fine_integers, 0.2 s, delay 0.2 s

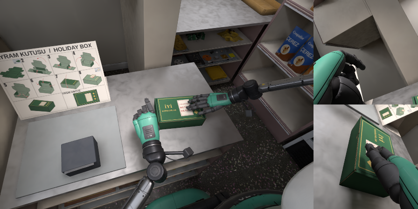R 460 -182 56, 3 12 -99, 41 91 12, 27, tips 56 104 74, 27 143 97, 11 147 108, -17 143 99, -40 123 85. L 457 111 194, 81 -16 -57, -58 -9 -81, 55, tips 15 1 124, 15 -94 125, 7 -44 74, -10 -40 66, -21 -39 60. Base. Camera 148 205 696, 54 -21 -81, -29 -95 5
45986,-18222,5576,6533,30613,1881,2677,5585,10354,7404,2667,14315,9718,1087,14745,10837,-1748,14284,9937,-4016,12299,8522,45667,11076,19386,-17030,16935,-10496,5490,1509,100,12408,1529,-9400,12549,651,-4380,7431,-969,-4010,6590,-2102,-3892,5963,0,0,0

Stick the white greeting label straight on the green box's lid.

43359,-17848,4914,6430,30743,1549,2323,5646,10368,7453,2646,14257,9787,1037,14147,11342,-1749,14414,9743,-4021,12308,8510,45627,11037,19394,-17025,16938,-10491,5482,1517,90,12411,1535,-9351,12542,650,-4375,7435,-973,-4022,6586,-2077,-3882,5967,-7,-16,-4
